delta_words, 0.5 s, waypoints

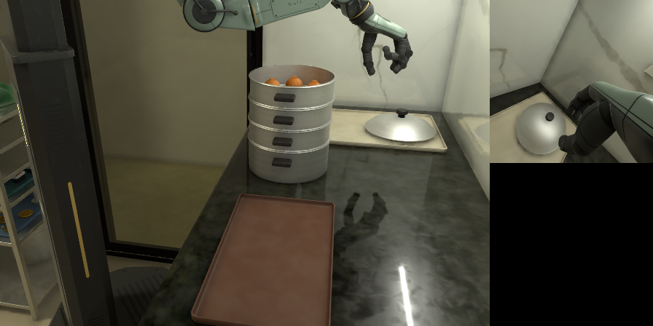R 383 311 1240, 12 99 8, 99 -12 7, 46, tips 20 22 149, 30 87 150, 8 87 150, -13 49 79. Base. Camera 1336, 0 44 90, 100 0 0

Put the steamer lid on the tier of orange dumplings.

R right 84 down 56 away 40 tipaway 3 cw 10 tipright 1 close 1t500502500i500500500m500501500r500500500 B500500500
